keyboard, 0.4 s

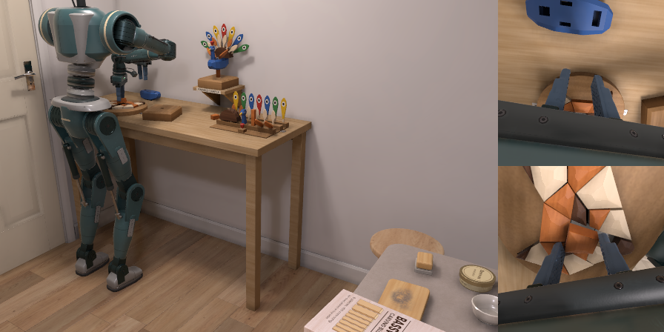R -673 576 2502, -6 100 0, -5 0 -100, 49. L -583 502 2666, 0 100 0, 76 0 -65, 31. Base. Camera 643, 0 36 93, 100 0 0

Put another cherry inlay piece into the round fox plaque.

R> d1 f2 i1 j8 x2
